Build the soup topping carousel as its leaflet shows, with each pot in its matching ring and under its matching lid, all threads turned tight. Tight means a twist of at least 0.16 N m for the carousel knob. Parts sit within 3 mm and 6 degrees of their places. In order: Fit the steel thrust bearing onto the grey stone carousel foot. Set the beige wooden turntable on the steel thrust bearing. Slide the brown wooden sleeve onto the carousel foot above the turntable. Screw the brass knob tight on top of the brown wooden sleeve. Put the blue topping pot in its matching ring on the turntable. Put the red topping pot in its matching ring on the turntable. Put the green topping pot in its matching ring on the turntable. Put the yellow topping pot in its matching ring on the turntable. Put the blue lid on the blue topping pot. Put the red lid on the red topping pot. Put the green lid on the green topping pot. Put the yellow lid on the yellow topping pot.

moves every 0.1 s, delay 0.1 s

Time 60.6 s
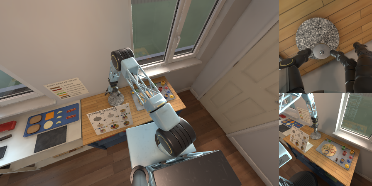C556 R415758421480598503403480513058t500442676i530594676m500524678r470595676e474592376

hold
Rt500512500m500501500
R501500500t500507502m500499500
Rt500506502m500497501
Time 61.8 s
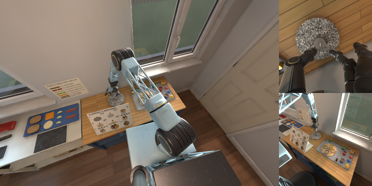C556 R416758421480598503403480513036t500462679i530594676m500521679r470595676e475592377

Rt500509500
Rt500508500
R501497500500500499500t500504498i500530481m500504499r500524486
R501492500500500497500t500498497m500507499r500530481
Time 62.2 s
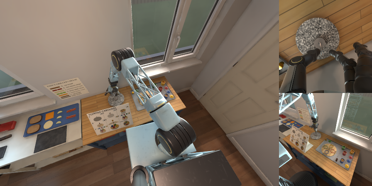C556 R416758421480598503403480513027t500471678i530595676m500521679r470596676e475592377

R501485499499500495500t500493497m500510499r500520487
R501481499498500491500t500494499i500508493r500511491
R503478500498500488500r500504496
R502477499498500487500
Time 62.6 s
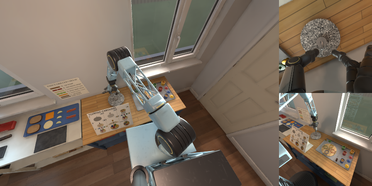C556 R417752421488599501402488514040t500467676i530624658m500531678r470623659e470588372

R501480499499500489500
R501489499
hold
hold
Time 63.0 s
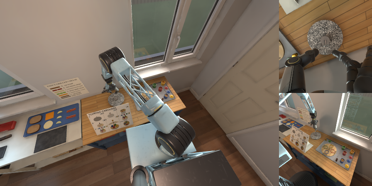C556 R418746421500600500401500514042t500467676i530624657m500532678r470624657e463585365

hold
R500500500
hold
R507501500500499500500
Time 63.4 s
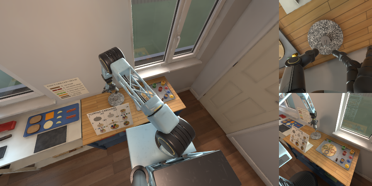C556 R418746421500600500401500514042t500467676i530624657m500532678r470624657e462586365

R517502500500496500500
R531503501500492500500
R544505502500489500500e522489514
R552506502500485500500e528489518
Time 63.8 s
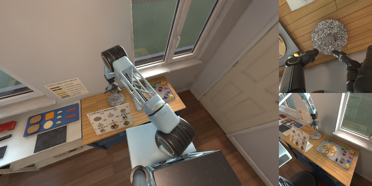C556 R426747421500600500400500506042t500467676i530625657m500532678r470624657e466584367

R556507502500482500500e534490521
R557507502499481500500e539491522
R557507502499481500500e538493521
R554506502499480500500e538494519
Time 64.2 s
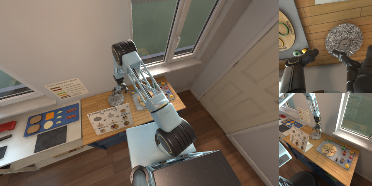C556 R451751422500600500403500478042t500467676i530625657m500532678r470624657e482579377

R553506501500480500500e538496518
R552506501500480500500
R551506501500481500500
R551506502500481499500
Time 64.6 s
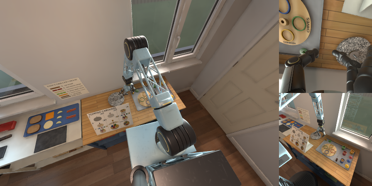C556 R469753423500600500411500454042t500467676i530625657m500532678r470624657e494578382

R550507502499480500500
R551507501499480500500
R554507502500480500500
R555507501500481500500
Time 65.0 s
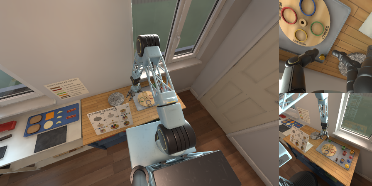C556 R490755424500600500428500431042t500467676i530625657m500532678r470624657e511578388

R556507501500481500500
R556509502500482500500
R553513502500483500500
R541518501500487500500
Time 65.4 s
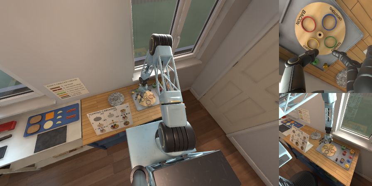C556 R512759425500600500449500414042t500467676i530625657m500532678r470624657e529579392

R524522501500490499500
R510520500500494499500
R502511500
hold
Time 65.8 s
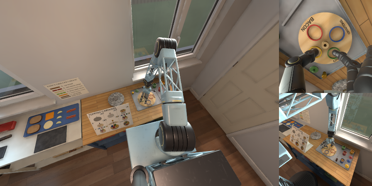C556 R522767425500600500460500408042t500467676i530625657m500532678r470624657e539586395

hold
hold
R499500500
hold
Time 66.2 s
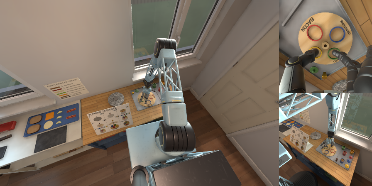C556 R522767425500600500460500408042t500467676i530625657m500532678r470624657e538587396

R500503499
R500510499
R500517499
R501522500
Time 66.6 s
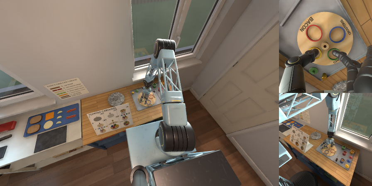C556 R521769425500600500460500408042t500467676i530625657m500532678r470624657e537588396

R501524499
R501523500
R500519500
R500514500
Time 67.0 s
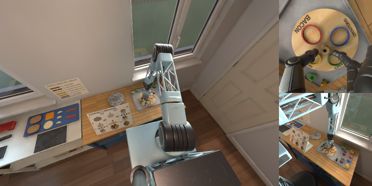C556 R522779425500600500460500408042t500467676i530625657m500532678r470624657e536598398

R500509499
hold
R500501500
R500500500
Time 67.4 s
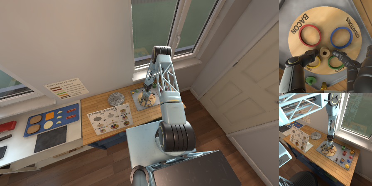C556 R522782425500600500460500408042t500467676i530625657m500532678r470624657e535600399

hold
Rt500502500m500498500
Rt500505500m500495500
hold
Rt500505500m500495500
Rt500505500m500495500
Rt500499500m500495500
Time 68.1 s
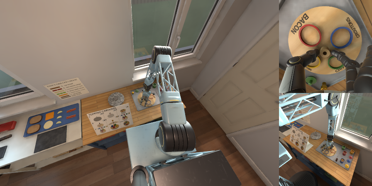C556 R522782425500600500460500408032t500471676i530625657m500526678r470624657e535600399

Rt500499500m500495500
Rt500502500m500499500
Rt500510497i500497503m500490496r500497503
Rt500518495i500493506m500480492r500494505
R500499500t500521492i500493506m500473488r500493506
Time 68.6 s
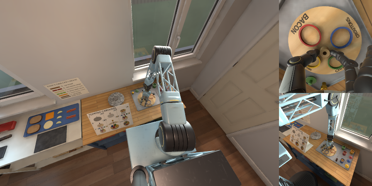C556 R522782425500600500460500408028t500471676i530624657m500523678r470624657e535600399

R498492499500501501500i500492506r500492506
R494484499500503501500t500520493i500492506m500472488r500492506
R483477500500507500500i500492506r500492506
R470474500500511500500i500492505r500492505
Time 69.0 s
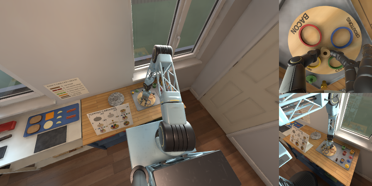C556 R521779425500600500458500409026t500474675i530615665m500523678r470615664e536598398

R459476499500514500500i500492505r500492505e463481492
R455477499500516500500i500492505r500492505e459481490
R453479499500517500500i500492505r500492505e460483489
R453479500500518500500r500492504e463484488
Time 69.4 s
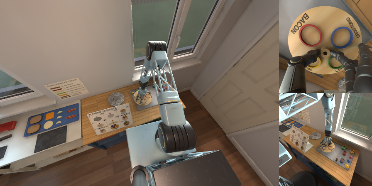C556 R506770424500600500442500418025t500474676i530605671m500523678r470605671e523590395

R455479499500518500500e465486488
R456479499500519500500r500495502
R457480498500519500500
R458481499500519500500
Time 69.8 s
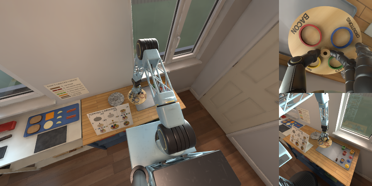C556 R486762424500600500421500439025t500474676i530600675m500523678r470597675e505583388

R458481499500518500500
R459481498500518500500
R459481499500518500500
R460481499500518500500
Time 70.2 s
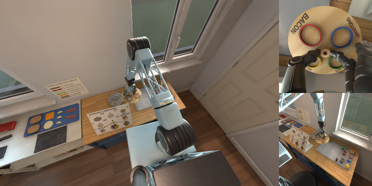C556 R471755423500600500409500458025t500474676i530600675m500523678r470596676e496580383

R459481499500519500500
R458481499500519500500
R458480499500518500500
R458480499500518500500
